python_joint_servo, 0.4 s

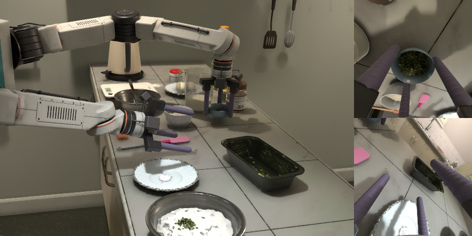R joints 98 16 68 97 -7 32 5, 691 219 99, 62 74 -28, 17 21 96, 103. L joints 108 65 68 69 -47 -106 -63, 645 576 43, 0 -1 -100, 99 -17 0, 84. Torso joints 651. Camera 1198 -783 578, -44 82 -36, 88 48 4
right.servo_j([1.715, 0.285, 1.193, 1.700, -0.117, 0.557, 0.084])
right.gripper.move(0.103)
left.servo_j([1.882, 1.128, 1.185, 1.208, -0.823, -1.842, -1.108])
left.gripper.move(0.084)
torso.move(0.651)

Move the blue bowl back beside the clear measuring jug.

right.servo_j([1.715, 0.285, 1.193, 1.701, -0.117, 0.558, 0.083])
left.servo_j([1.848, 1.131, 1.188, 1.216, -0.857, -1.798, -1.124])
left.gripper.move(0.102)
